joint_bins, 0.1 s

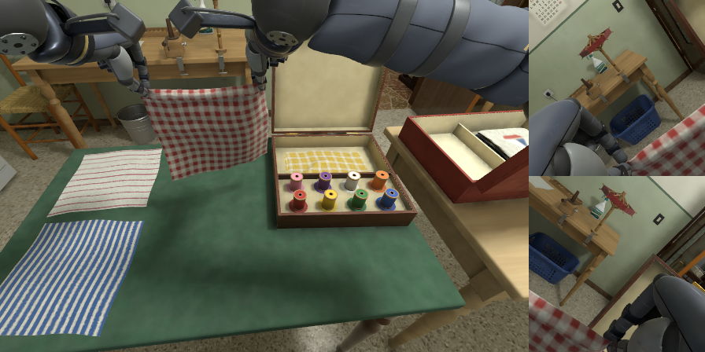R joints 108 19 -80 102 -124 86 -106, 564 29 1130, 34 5 -94, 93 15 34, 0, tips 9 41 125, 18 49 125, 6 45 63, -10 43 56, -22 42 51. L joints 104 60 -72 121 62 -83 60, 538 232 1129, 35 0 -94, -94 0 -35, 0, tips 15 -39 123, 17 -53 124, 7 -45 63, -10 -43 56, -22 -42 51. Torso joints 606. Base. Head 2 45. Camera 130 3 1320, 71 2 -71, 3 -100 0

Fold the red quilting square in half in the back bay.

128 128 128 129 128 129 129 0 128 128 128 128 128 128 128 128 128 128 128 128 128 128 128 128 128 128 129 128 127 128 0 128 128 128 128 128 128 128 128 128 128 128 128 128 128 128 128 128 128 128 128 128
